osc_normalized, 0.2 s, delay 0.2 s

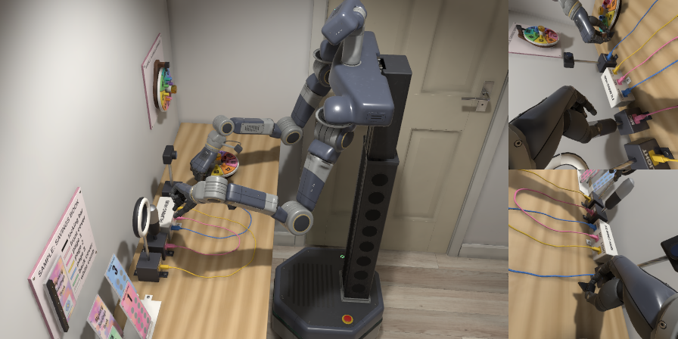R 540 44 871, 10 -7 -99, 56 83 0, 4, tips 15 33 124, 16 59 125, 6 44 66, -9 41 58, -21 40 53. L 580 346 992, 62 16 -77, -26 97 0, 8, tips 15 -30 124, 15 -63 126, 7 -44 74, -10 -40 66, -22 -40 59. Base. Camera 242 1578 2148, 5 -79 -62, -100 -7 1

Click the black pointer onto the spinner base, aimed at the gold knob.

[0.116, -0.272, 0.017, 0.001, 0.001, 0.269, 1.00, 0.000, 0.000, 0.000, 0.000, 0.000, 0.000, 0.000, 0.003, -0.006, 0.000, 0.000, 0.000, 0.000, 0.000, 0.000, 0.000, 0.000, 0.000, 0.000, 0.000, 0.000, 0.83, 0.000, 0.000, 0.000, 0.000, 0.000, 0.000, 0.000, 0.000, 0.000, 0.000, 0.000, 0.000, 0.000, 0.000, 0.000, 0.000, 0.000, 0.000]
